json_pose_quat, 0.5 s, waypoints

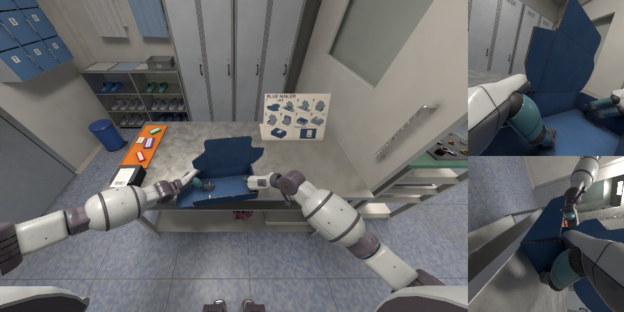R 591 -102 829, 69 7 -72, -9 100 1, 6, tips 22 48 153, 30 73 154, 6 75 154. L 597 111 831, 8 -83 -56, -93 13 -34, 79, tips 22 -21 152, 33 -118 155, 5 -125 151. Base. Head 0 48. Camera 124 0 1532, 67 0 -74, 0 -100 0
{"right": {"position": [0.591, -0.102, 0.829], "rotation": [0.371, -0.038, 0.928, 0.020], "gripper": 0.006, "thumb": [0.022, 0.048, 0.153], "index": [0.030, 0.073, 0.154], "middle": [0.006, 0.075, 0.154]}, "left": {"position": [0.597, 0.111, 0.831], "rotation": [0.236, 0.517, -0.715, 0.407], "gripper": 0.079, "thumb": [0.022, -0.021, 0.152], "index": [0.033, -0.118, 0.155], "middle": [0.005, -0.125, 0.151]}, "base": [0.000, 0.000, 0.000], "head": [-0.001, 0.835]}

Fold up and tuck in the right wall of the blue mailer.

{"right": {"position": [0.593, -0.102, 0.819], "rotation": [0.436, -0.037, 0.899, 0.024], "gripper": 0.000, "thumb": [0.021, 0.051, 0.151], "index": [0.030, 0.072, 0.153], "middle": [0.006, 0.074, 0.153]}, "left": {"position": [0.593, 0.111, 0.814], "rotation": [0.229, 0.515, -0.721, 0.403], "gripper": 0.093, "thumb": [0.002, -0.009, 0.149], "index": [0.032, -0.118, 0.155]}, "head": [0.001, 0.835]}
